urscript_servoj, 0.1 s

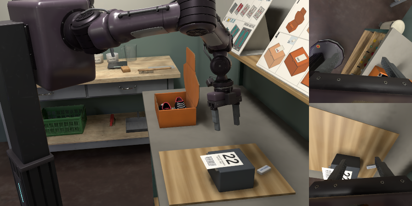R joints 114 63 -135 98 -74 -1 -133, 439 -430 987, -5 -21 -98, 97 -25 0, 73. L joints 143 77 -135 127 -82 5 -143, 406 330 1115, 19 0 -98, 97 -17 19, 110. Torso joints 833. Base. Camera -344 -997 1449, 59 72 -37, 76 -64 -5
servoj([1.9832, 1.0922, -2.3484, 1.7154, -1.2960, -0.0256, -2.3193]) # right
rq_move(86) # right
servoj([2.5041, 1.3491, -2.3561, 2.2167, -1.4334, 0.0837, -2.4996]) # left
rq_move(0) # left
set_torso([0.833])
set_base([0.000, 0.000, 0.0000])

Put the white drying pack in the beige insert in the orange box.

servoj([1.9327, 1.1383, -2.3305, 1.5603, -1.2792, -0.0695, -2.5488]) # right
servoj([2.5023, 1.3481, -2.3571, 2.2163, -1.4310, 0.0817, -2.4993]) # left
set_torso([0.834])
